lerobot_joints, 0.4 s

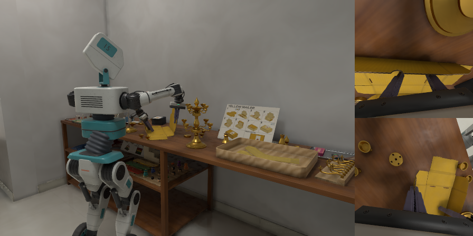R joints 105 40 -114 61 115 -85 -14, 563 -329 112, -7 11 -99, -50 85 13, 2. L joints 99 3 -124 70 97 -33 26, 606 -70 19, 37 -35 -86, 69 73 0, 69. Torso joints 313. Base. Camera -1238 -996 483, 93 33 -17, 34 -94 0
{"right_j1.pos": 105.3, "right_j2.pos": 40.4, "right_j3.pos": -114.3, "right_j4.pos": 61.0, "right_j5.pos": 114.5, "right_j6.pos": -85.5, "right_j7.pos": -14.2, "right_grip.pos": 2, "left_j1.pos": 98.8, "left_j2.pos": 3.0, "left_j3.pos": -124.4, "left_j4.pos": 70.4, "left_j5.pos": 97.1, "left_j6.pos": -33.1, "left_j7.pos": 26.0, "left_grip.pos": 54, "t1.pos": 313.3, "forward.pos": 0.0, "left.pos": 0.0, "turn_left.pos": 0.0}

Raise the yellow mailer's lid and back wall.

{"right_j1.pos": 107.8, "right_j2.pos": 41.1, "right_j3.pos": -114.2, "right_j4.pos": 65.0, "right_j5.pos": 113.0, "right_j6.pos": -85.8, "right_j7.pos": -10.8, "right_grip.pos": 0, "left_j1.pos": 97.4, "left_j2.pos": 2.1, "left_j3.pos": -124.9, "left_j4.pos": 69.2, "left_j5.pos": 97.1, "left_j6.pos": -33.0, "left_j7.pos": 26.0, "left_grip.pos": 54, "t1.pos": 312.6, "forward.pos": -0.1, "left.pos": 0.1, "turn_left.pos": 0.0}
